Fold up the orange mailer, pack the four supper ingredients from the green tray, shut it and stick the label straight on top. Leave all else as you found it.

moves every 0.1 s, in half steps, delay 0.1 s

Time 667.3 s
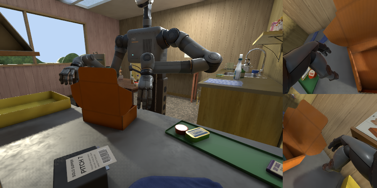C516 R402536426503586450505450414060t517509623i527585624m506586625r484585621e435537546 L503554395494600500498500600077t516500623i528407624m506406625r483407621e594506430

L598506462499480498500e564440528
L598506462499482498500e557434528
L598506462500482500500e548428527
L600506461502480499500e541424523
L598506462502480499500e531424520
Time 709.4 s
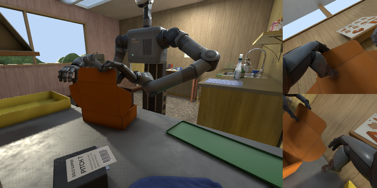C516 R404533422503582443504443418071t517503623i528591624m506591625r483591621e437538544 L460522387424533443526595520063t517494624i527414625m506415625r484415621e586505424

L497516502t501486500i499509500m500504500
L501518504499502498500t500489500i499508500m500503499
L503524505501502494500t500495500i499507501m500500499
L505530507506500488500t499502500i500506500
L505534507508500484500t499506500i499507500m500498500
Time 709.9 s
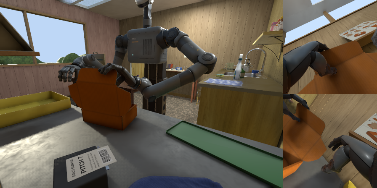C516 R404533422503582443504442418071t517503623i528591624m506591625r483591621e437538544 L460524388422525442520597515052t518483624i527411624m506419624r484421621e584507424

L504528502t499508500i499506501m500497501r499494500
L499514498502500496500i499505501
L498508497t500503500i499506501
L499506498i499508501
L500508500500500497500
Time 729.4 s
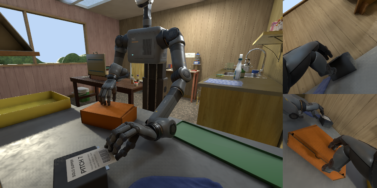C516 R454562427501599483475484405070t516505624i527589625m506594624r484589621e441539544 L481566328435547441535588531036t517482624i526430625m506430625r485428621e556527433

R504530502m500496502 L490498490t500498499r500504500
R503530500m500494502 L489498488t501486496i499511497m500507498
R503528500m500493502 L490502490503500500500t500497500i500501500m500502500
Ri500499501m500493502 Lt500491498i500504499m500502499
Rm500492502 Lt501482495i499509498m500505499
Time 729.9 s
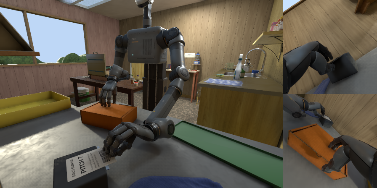C516 R455564427500598482475482405070t516505624i527589624m506594624r484589621e441539545 L478565326434547441535588531018t517470623i525436624m506435624r486434621e552525431

Lt500501500i500499500m500500501
Rm500491502 Lt499508503i501494502m500498501
Rm500490502 Lt499513504i501491502m500496501
Rm500490502 L500502497i500496501
Rm500489501 Lt500502500
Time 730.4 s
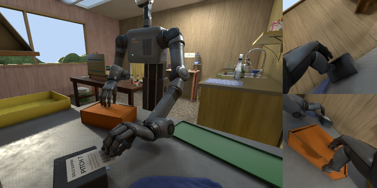C516 R455563427500598482475482405069t516505624i527589625m506593625r484589621e441539545 L478565326434547441535588531021t517472624i525434625m506434625r486434621e552525431

Rm500489501
Rm500488501
hold
Rm500488501
Rm500487500
hold
hold
Rm500486500
hold
hold
Rm500486500
Rm500485499
hold
R503522505
Rm500485499
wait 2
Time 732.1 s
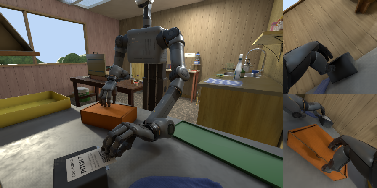C516 R454563426500598482475482405068t516505624i527589625m506589624r484589621e441539544 L478565326434547441535588532023t517473623i525433625m506434625r486434621e552525431

Rm500485500
hold
Rm500488500r500499500 Lt500498500i500502500m500502500r500502500
R502506506t501505500i499494500m500491500r501493500 Lt500495500i499505500m500505500r501506500
R499488508t501510500i499490500m500487501r501489500 Li499505500m500505500
R487464502506494498500t500510499i499490499m500488500r501489500 Lt500496500i499506500m500505500r501506500
R475442496504486499500t500510500i499489500m500495500r501490500 Lt500496500i499506500m500505500r501506500
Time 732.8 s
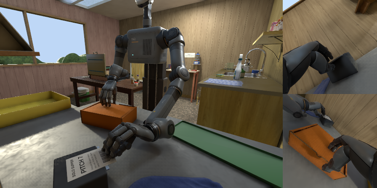C516 R454562428501599485476485404052t517511624i527581625m506578625r484581621e439539543 L478565326434547441535588532014t517469623i525438625m506438625r486439621e552525431

R464452494504478499500t500509500i500495500m500495500r500495500 Lt500496500i499506500m500505500r501506500
R457474491507470500500t500503500i500495500r500496500 Lt500496500i499506500m500505500r501506500
R453488489507466500500t500503500 Lt500496500i499506500m500506500r500505499
R454492486506466501500i500497500 Lt500496500i500501499m500501499
R454496486504466499500t500501500i500499500 Lt500496500r500501499
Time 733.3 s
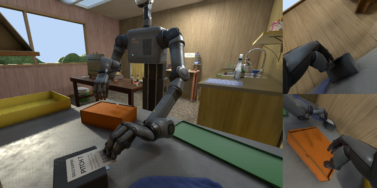C516 R445553426503599490498490401037t517519624i526573625m506572625r485573621e427534539 L478565326434547441535588531002t517464624i524445626m506445625r487446622e552525431

R454496486504466499500t500501500 Lt500498499i500505499m500503499
R456496487504466499500t500501500 Lt501494498i499509498m500505499r500501499
R458496488506466501500 Lt501490496i499512496m500507498r500502499
R455496488506466501500 Lt501488496i499511496
R455496488504468499500
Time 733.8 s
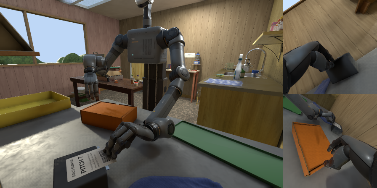C516 R433552423505600496530495405034t517521624i526572625m506572625r485572621e413525534 L478564326434547441535588531000t517462623i524447625m506446625r487447621e552525431

R456496487504468499500
R456496487506466501500
R459496487504468502500
R465496488503472500500
R478498493503482500500
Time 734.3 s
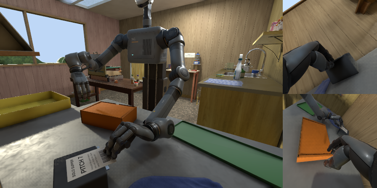C516 R420551419504600502560499420034t517521624i526572625m506572625r485572621e404515523 L478564326434546441534589531000t517462623i524447625m506446625r487448620e552525431

hold
hold
hold
hold
R502500499
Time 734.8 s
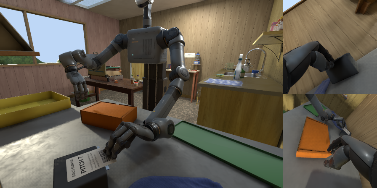C516 R418550419504600503564500423034t517521624i526572625m506572625r485572621e403514522 L478564326434546441534589531000t517462623i524447625m506446625r487448620e552525431

R503500500
hold
R500502500
hold
hold
Le507496495
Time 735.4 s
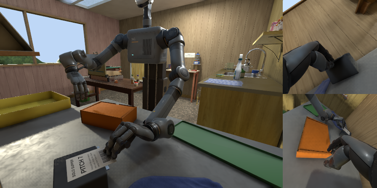C516 R419551419504600503564500423034t517521624i526572625m506572625r485572621e403514522 L478564326434546441534589531000t517462623i524447625m506446625r487448620e552525431

Le516490488
L498506501e520486483
Le521484481
L498506504e519480479
Le517478478
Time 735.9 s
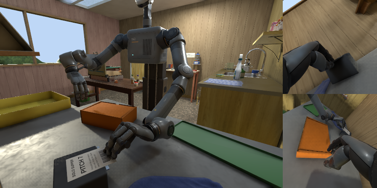C516 R419551419504600503564500423034t517521624i526572625m506572625r485572621e403514522 L479564325434546440534589531000t517462623i524447625m506446625r487448620e556522428

L496508505e514476478
L496508505503502498500t503488496m500505498e512474475
L496510505e507472475
L496504505e509474479
L496492505e520480486
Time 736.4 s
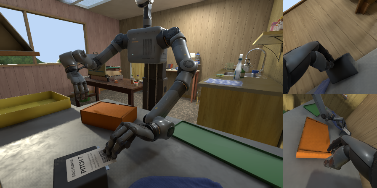C516 R419551419504600503564500423034t517521624i526572625m506572625r485572621e403514522 L479564325435546440534589531000t517462623i524447626m506446625r487448620e559514421

L493476505
L491462501
L488454501
L486448498
L487442495
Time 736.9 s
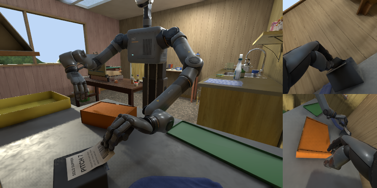C516 R419551419504600503564500423034t517521624i526572625m506572625r485572621e403514522 L477556325435547441535588532000t517460623i524448625m506447625r487448620e565511419

L493438493
L498438497e531476492
L508444504
L509454523497498502500
L500468559493492507500
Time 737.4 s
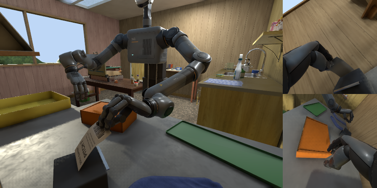C516 R419551419504600503564500423034t517521624i526572625m506572625r485572621e403514522 L476541325435547441535588532000t517460623i524448625m506447625r487448620e573506418

L491476587489486513500e542532542
L486486601488482514500e528538544
L481492601488480514500e514542544
L478496604489480515500e502546545
L477498602490480514500
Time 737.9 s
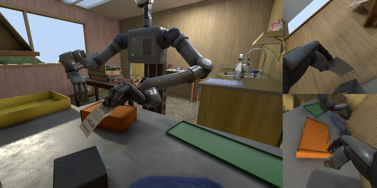C516 R419551419504600503564500423034t517521624i526572625m506572625r485572621e403514522 L472536352441533426519595527000t517460623i524448625m506447625r487448620e582517431

L477498602491482511500
L477498602493482507500
L474502602500480503500
L472504598506480498500
L470506597508482494500e470536548
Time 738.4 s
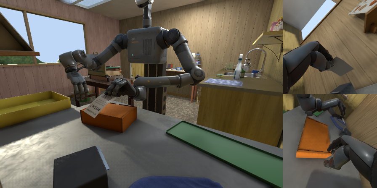C516 R419551419504600503564500423034t517521624i526572625m506572625r485572621e403514522 L465537379454528416510596527000t517460623i524448625m506447625r487448620e578529445

L470508597510482493500e465534547
L469508598513480494500e456536553
L468508596513480494500
L469510595510482493500
L470514590510484493500
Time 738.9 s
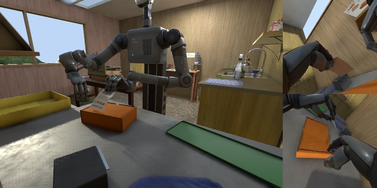C516 R419551419504600503564500423034t517521624i526572625m506572625r485572621e403514522 L458540403469538413510592537000t517460623i524448625m506447625r487448620e569537457

L477528575508486494500
L484540553505490497500t501491497
L494550529503496498500e481502511
L500550514e491498491
L504544512e497500492
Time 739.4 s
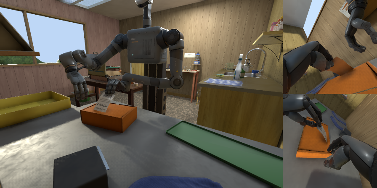C516 R419551419504600503564500423034t517521624i526572625m506572625r485572621e403514522 L454551419479544413510590543000t517460623i524448625m506447625r487448620e558540467

L506536515e500502503
L507532517e500502507
L506524515
L503512508
hold
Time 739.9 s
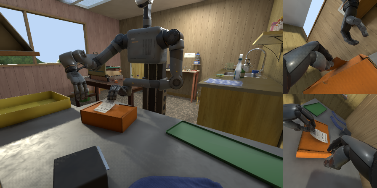C516 R419551419504600503564500423034t517521624i526572625m506572625r485572621e403514522 L456558423479544413510590542000t517460623i524448625m506447625r487448620e558541468

hold
hold
R517502493500494500500 L502500503500498500500
R536504482499486498500 L503500505500496500500
R559506468497478500500 L504502502504498499500
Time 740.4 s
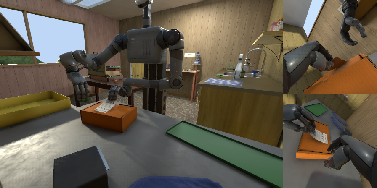C516 R422551417504600503567500426034t517521624i526572625m506572625r485572621e404514519 L456558423480544412510590543000t517460623i524448625m506447625r487448620e558541469

R576508459498472501500 L502506499509500499500
R586510456498468501500 L502506499509500499500
R586510456496468501500 L500506500509500499500
R576516461496472501500 L501506502509500499500
R560524470498478501500 L501504502508500497500
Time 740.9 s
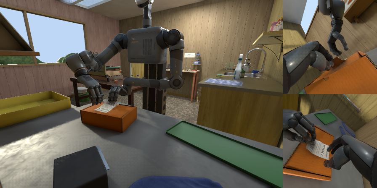C516 R444554406502600502585499447034t517521624i526572625m506572625r485572621e412514503 L456560423481551416511586550000t517460623i524448625m506447625r487448620e559541470

R533532484500488500500 L500502500
R511534495 L500502500502500499500
R500530500
R498522501
hold
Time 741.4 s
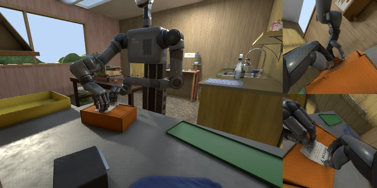C516 R448561403502600502588499452034t517521624i526572625m506572625r485572621e415515499 L456561423481553417512585551000t517460623i524448625m506447625r487448620e559541470

R501510502
hold
Rm500501500
hold
R500508503t500501500
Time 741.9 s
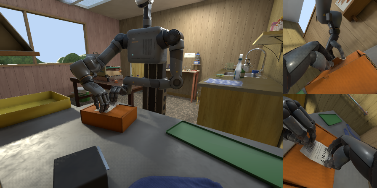C516 R448561403502600502588499452034t517521624i526572625m506572624r485572621e415515499 L456561424481553417512585551000t517460623i524448625m506447625r487448620e559541470

R502508506
R504508512t500501500
R505508518
R508508521t501501500
R508508521t502501500
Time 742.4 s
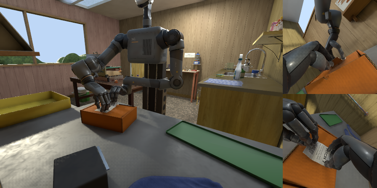C516 R449561406502600501588499452034t515521623i526572625m506572624r485572621e415516501 L456561424481553417512585551000t517460623i524448625m506447625r487448620e559541470

R507506520
R505506518t503501500
R504506512
hold
Rt502500500
